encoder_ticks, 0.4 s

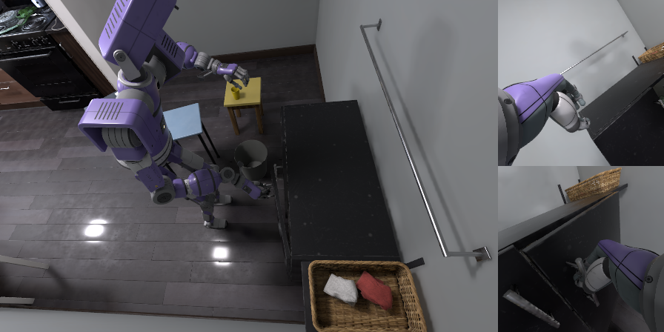R joints 14 12 -29 84 123 43 -34, 463 -137 699, 68 36 -64, 47 -88 0, 0, tips 14 40 123, 21 45 124, 5 46 123, -13 53 121. L joints -44 53 35 139 31 -6 24, 358 282 989, 57 -22 -79, -74 26 -62, 28, tips 15 -25 124, 21 -68 125, 4 -68 125, -13 -69 122. Torso joints 470. Base. Camera 544 -645 1750, -15 52 -84, 99 4 -15
2209,2183,1715,3003,3452,2533,1666,0,14,40,123,21,45,124,5,46,123,-13,53,121,1551,2655,2447,3629,2404,1983,2324,28,15,-25,124,21,-68,125,4,-68,125,-13,-69,122,470,0,0,2048

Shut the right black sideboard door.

2245,2189,1691,2976,3469,2548,1680,0,19,69,108,18,27,114,5,41,120,-12,50,120,1552,2654,2446,3629,2403,1982,2324,28,15,-25,124,21,-68,125,4,-68,125,-13,-69,122,470,0,0,2048
